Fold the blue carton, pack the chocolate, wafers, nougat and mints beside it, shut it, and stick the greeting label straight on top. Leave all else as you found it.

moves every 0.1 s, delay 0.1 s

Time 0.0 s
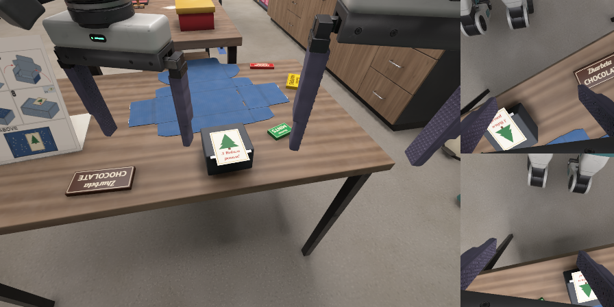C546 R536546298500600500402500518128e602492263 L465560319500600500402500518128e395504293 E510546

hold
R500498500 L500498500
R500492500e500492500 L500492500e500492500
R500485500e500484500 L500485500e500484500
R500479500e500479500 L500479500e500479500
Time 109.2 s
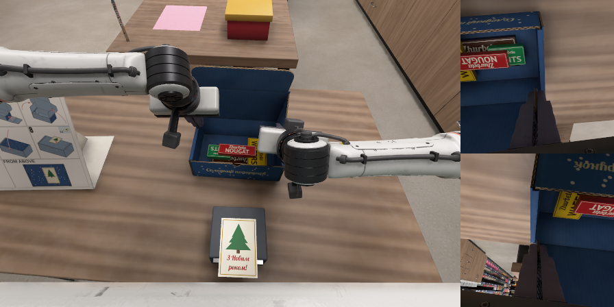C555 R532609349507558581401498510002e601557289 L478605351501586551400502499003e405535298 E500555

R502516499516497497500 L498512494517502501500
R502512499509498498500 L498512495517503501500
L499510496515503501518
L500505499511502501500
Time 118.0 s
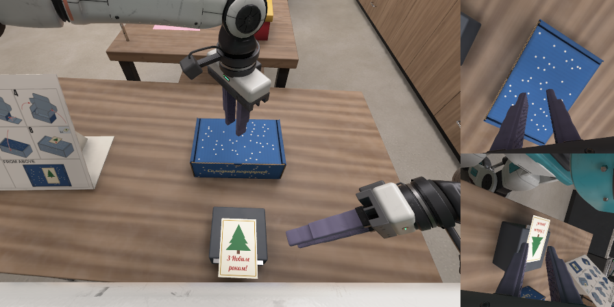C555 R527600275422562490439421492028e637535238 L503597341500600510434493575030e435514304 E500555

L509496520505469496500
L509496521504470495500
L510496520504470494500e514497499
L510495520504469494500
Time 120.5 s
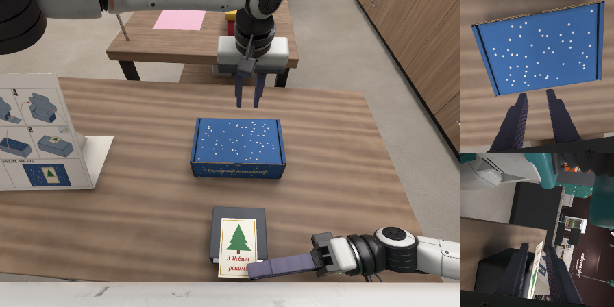C555 R508617264403520488480402498028e629561246 L510593356501598521400500504030e446514303 E500555

hold
hold
hold
hold
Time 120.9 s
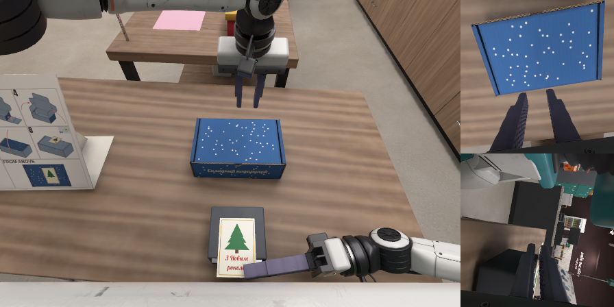C555 R506618264403519488481402498008e629563246 L510593356501598520400500504030e446514303 E500555

hold
hold
hold
hold
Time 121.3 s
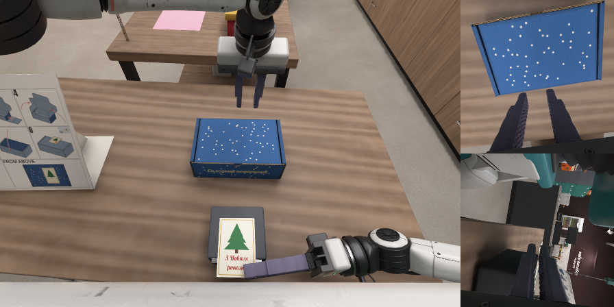C555 R506618264402518488482402498007e628563246 L510593356501598520400500504030e446514303 E500555

hold
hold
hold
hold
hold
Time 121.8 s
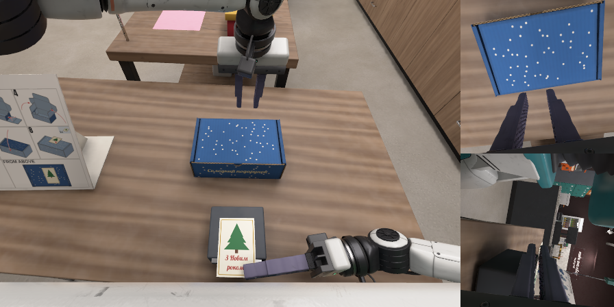C555 R506618264402518488482402498007e628563246 L510593356501598520400500504030e446514303 E500555

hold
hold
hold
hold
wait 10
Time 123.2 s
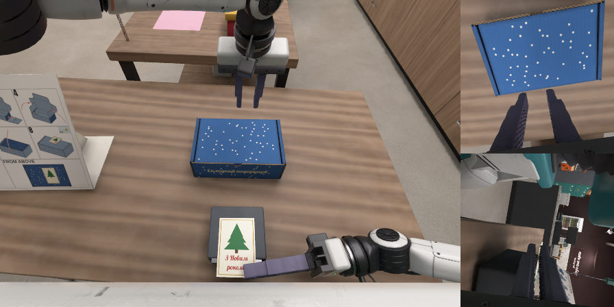C555 R506618264402518488482402498007e628563246 L510593356501598520400500504030e446514303 E500555

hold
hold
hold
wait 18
R501497500497500497500
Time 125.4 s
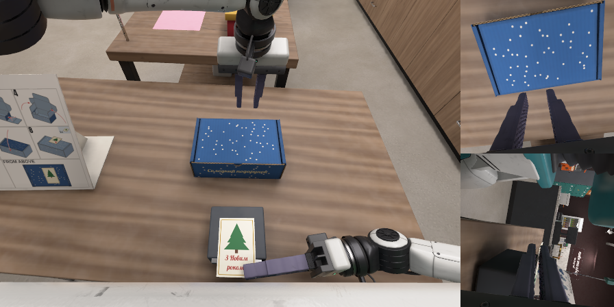C555 R506618264402518488482402498007e628563246 L510593356501598521400500504030e446514303 E500555

R501493500492500497500e502495500
R502488500488499498500e503495498
R503485500486500498500e503495497
R503483501484500498500e503494498
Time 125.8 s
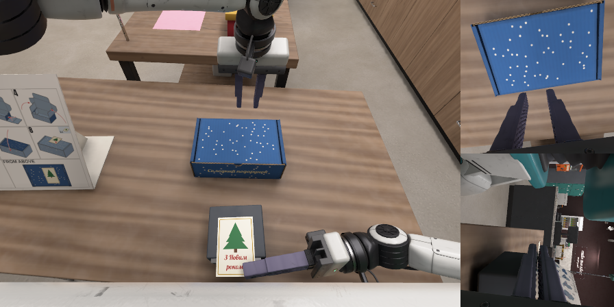C555 R506615264402516485482402509003e628564246 L510593356501598520400501504030e446514303 E500555

R502481501482500499500e502495499
R501481502481500500500e501497499
R500478503481500501500e501499499
R500469501487499501500e503495496
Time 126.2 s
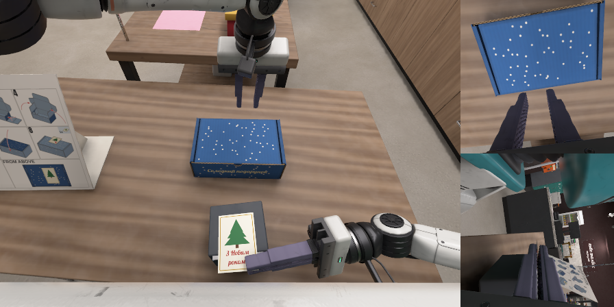C555 R507609266402513483482407533003e629563245 L510593356501598520400500504030e446514303 E500555

R500459497e506488494
R500459495507498501500e508482494
R500465496519499502500e507481494
R501475500525500501500
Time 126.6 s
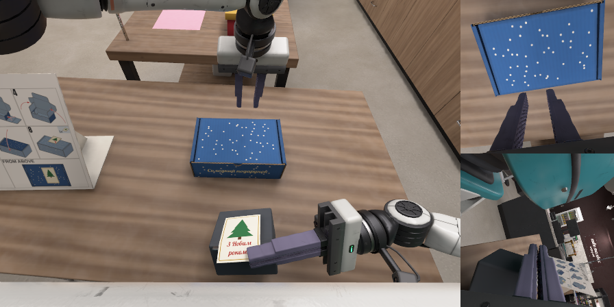C555 R507596267402511481482410540000e631558243 L510593356501598520400500504030e446514303 E500555

R500485503525500500500
R500489508517500501500
R502491515
R503497526493500501500
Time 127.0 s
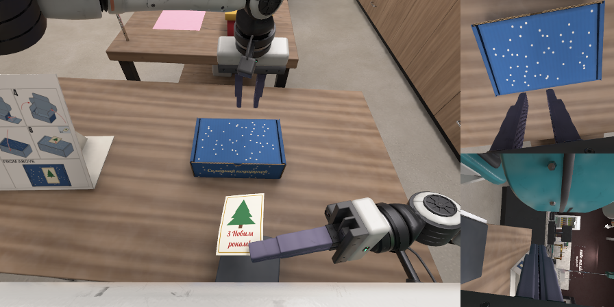C555 R507588268402516486483402508000e633553241 L510593356501598521400500504030e446514303 E500555

R503503536482499500500
R503507543483499500500
R504509547491500500500e485517527
R504510548500500501500e484518524
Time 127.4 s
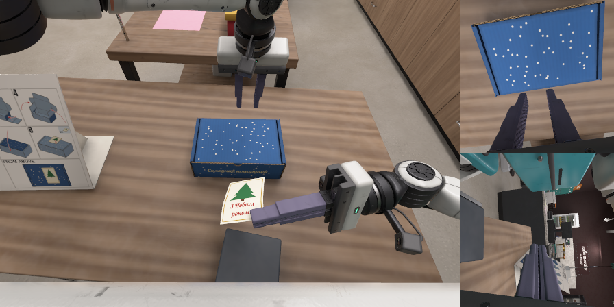C555 R508589285402512482483405526000e628561251 L510593356501598521400500504030e446514303 E500555

R504510549507500501500e482521521
R505510550510501501500
R505510550510501501500
R504510549510501500500
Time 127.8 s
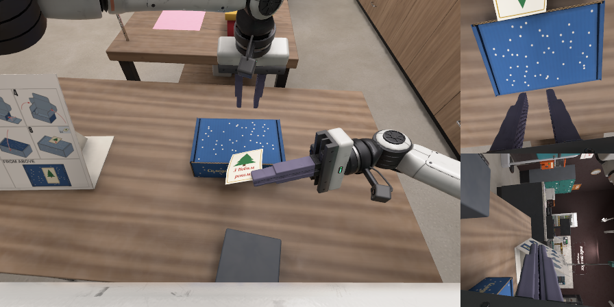C555 R510592304402512483485403519000e622568259 L510593356501598521400500504030e446514303 E500555

R504510550510501500500
R505510550510500501500
R504509548510500501500e472504529
R503506533507501500500e482499520
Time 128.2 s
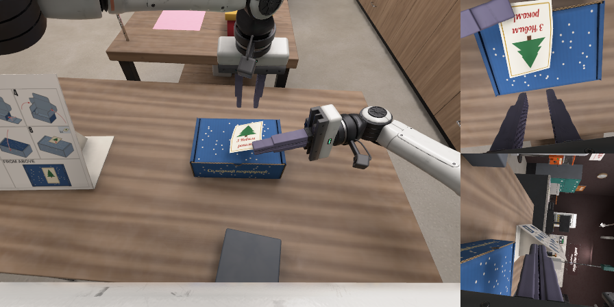C555 R512597329402513484487401502000e607573274 L510593356501598521400500504030e446514303 E500555

R501503513
hold
hold
R502505499500497500500 L500504500
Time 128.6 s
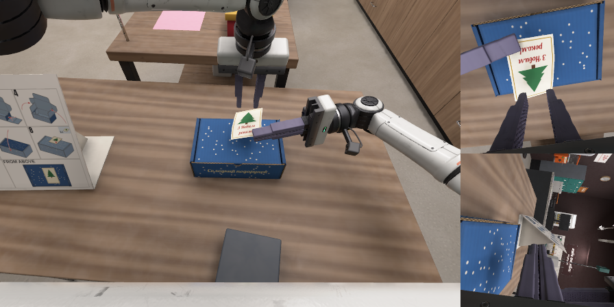C555 R512598334402514485487401498000e605573276 L510593356501598521400500504030e446514303 E500555

R503509497500494500500 L500509499
R502516498500495500500 L500511499
R500522499 L500510499
R500522499 L500510498
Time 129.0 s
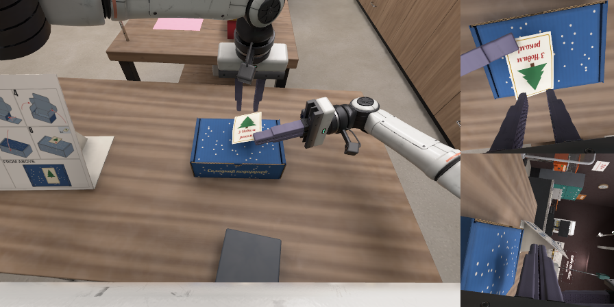C555 R513602334403514480487401497000e602574278 L510596356501598521400500504030e446515304 E500555

R500518500 L500511498500499500500
R500512500 L500511499
R500506500 L500510499
R500502501
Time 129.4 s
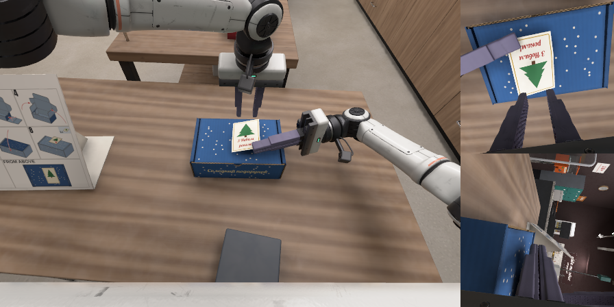C555 R513610333403513479487401497000e598577279 L510601355501598521400500503030e446518304 E500555

L500501500
hold
R500500500
hold
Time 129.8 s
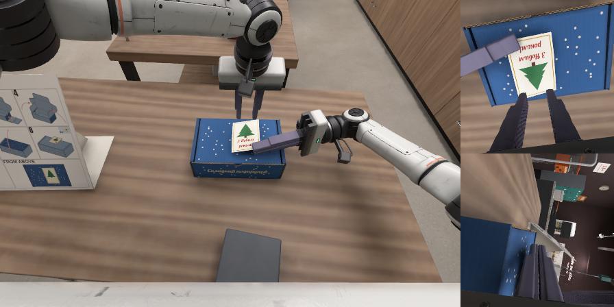C555 R513611334403514479487401497000e597577279 L510602355501598521400500503030e446518304 E500555

hold
R500500499500499500500 L500513500
L500526500
R500500499500499500500 L500528500e505511501
L500522500e505509501
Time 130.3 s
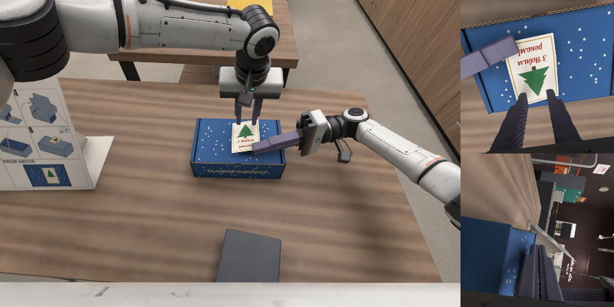C555 R513611333403514478487401497000e597577279 L510611355501598520400500503030e448522304 E500555

L500515500
L500511500
L500508500
R500500500500500500524 L500507500
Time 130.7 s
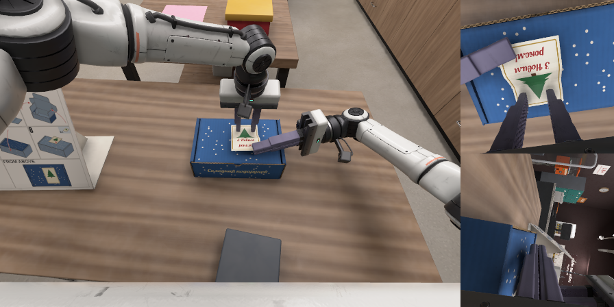C555 R514611333403514478487401497000e597577280 L510615355501598521400500503030e448525305 E500555

hold
L500507500
hold
L500507500500500500500
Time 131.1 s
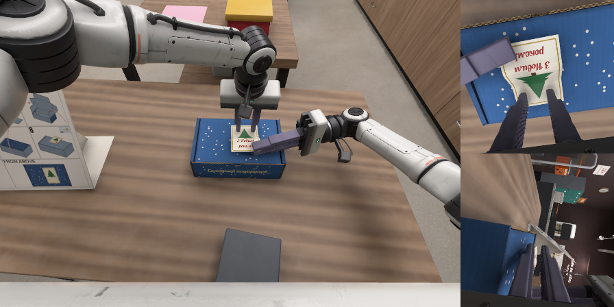C555 R513611333403514478487401496021e597577280 L510616356501598521400500503030e448525305 E500555

hold
R503500501
R514499504
R528498507 L500505499
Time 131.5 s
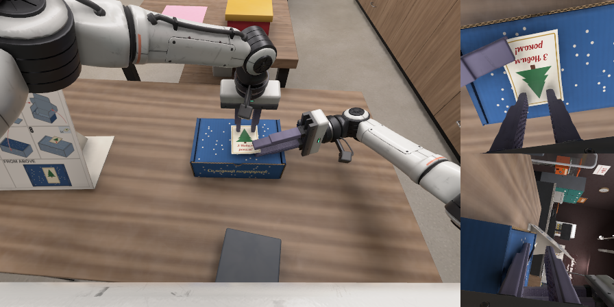C555 R515611333403514478487401496024e597577280 L510615356501598521400500503030e449525305 E500555

R541496511 L500498495
R547494511500499500516 L500491488
R542488510 L499493480
R534483507500500500536 L499502475
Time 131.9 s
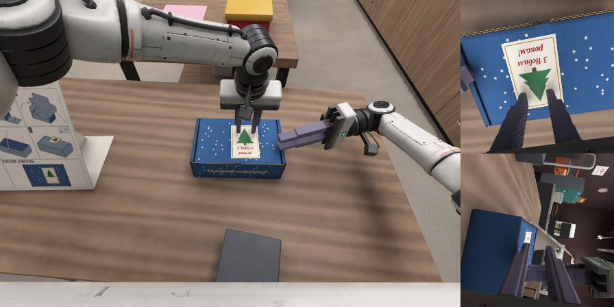C555 R532608337403514478487401497024e598573281 L510613352501598521400500503030e447523305 E500555

R527476505 L499509482e498496500
R522470505 L500511492
R517467504 L500508498
R513469503 L500506497
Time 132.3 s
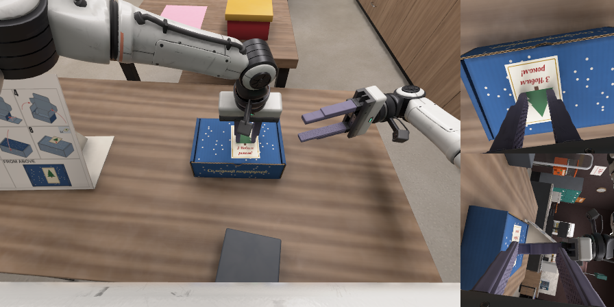C555 R544597340403514478487401496060e602568283 L510616346501598522400500503030e445521305 E500555

R508481502 L500498493
R502493501 L500491486
R500499500 L499493481
L499503477
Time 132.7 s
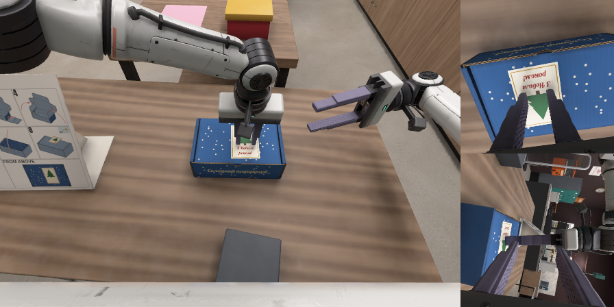C555 R546590341403514478487401497060e605565282 L509614340501598521400500503030e443518304 E500555

L500510483
L500510493
L500508498
L500505499
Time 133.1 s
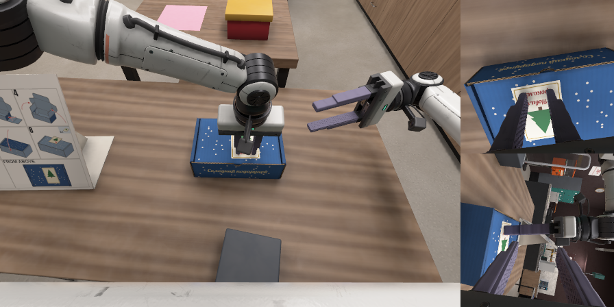C555 R546590341403514478487401496060e605565283 L509616336501598522400500503030e443519305 E500555

L500495499e501494499
L500482498499500500540
L500465497
L499458494
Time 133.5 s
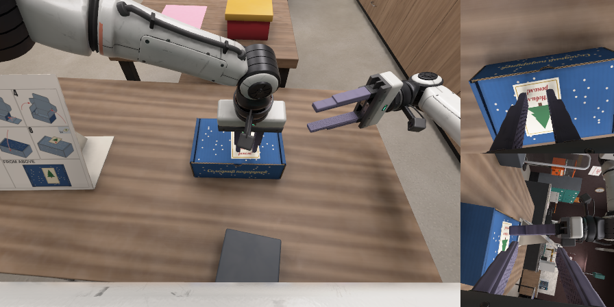C555 R546590341403514478487401497060e605565282 L509608335501598521400500503030e441514303 E500555

L500472496
L501491498
hold
L500500501
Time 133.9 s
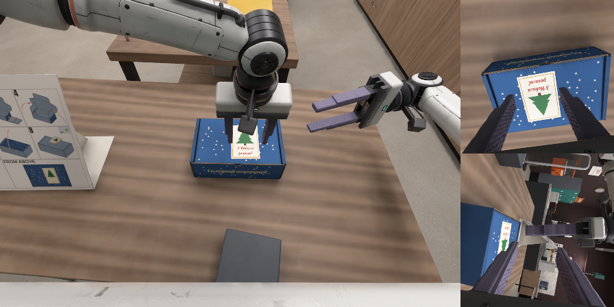C555 R546590341403514478487401497060e605565282 L509601334501598521400500503070e440510303 E500555

hold
hold
L500499480500500500540e500491497
L499498460500500500540e499485495
L499498452500500500540e500485495
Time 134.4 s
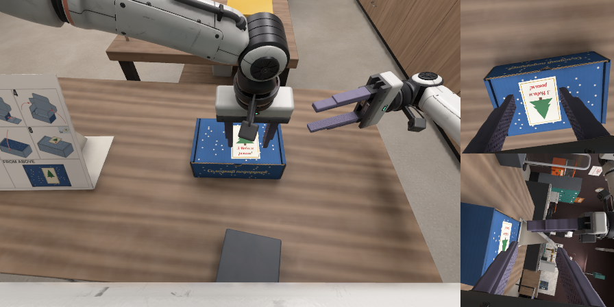C555 R546590341403514478487401497060e605565282 L509601328501598521400500503070e440509302 E500555

L499499453500500500540
L500500453500500500528
L500501454498500501500
L500503458493502501500e505499499
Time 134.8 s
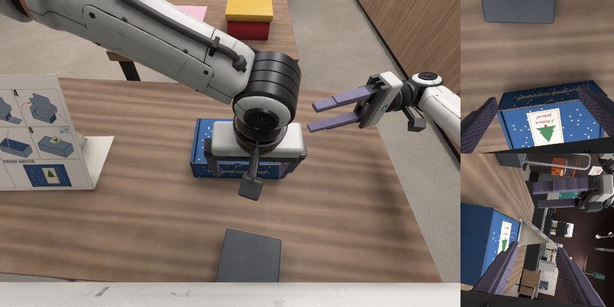C555 R546590341403514478487401497060e605565282 L509601308501598521400500503128e440503300 E500555

L500505462487505502500e502506502
L500506464484506502500
L500507465483506502500
L500508465484505502500
